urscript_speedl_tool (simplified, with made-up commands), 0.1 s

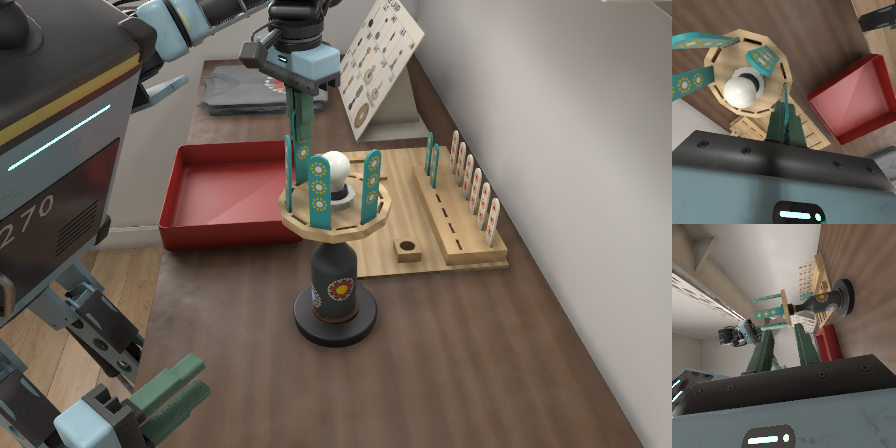R -146 466 353, 61 1 79, 0 100 -1, 30. L -51 370 702, 0 100 1, -69 0 72, 3. Base. Camera 695, 0 61 79, 100 1 0

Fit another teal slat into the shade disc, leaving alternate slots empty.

right: speedl(in_tool([0.000, 0.000, 0.000, 0.00, 0.00, 0.00]), a=5)
right: rq_move(186)
left: speedl(in_tool([-0.002, -0.001, 0.019, 0.00, 0.00, 0.00]), a=5)
left: rq_move(254)
set_base([0.000, 0.000, 0.00])
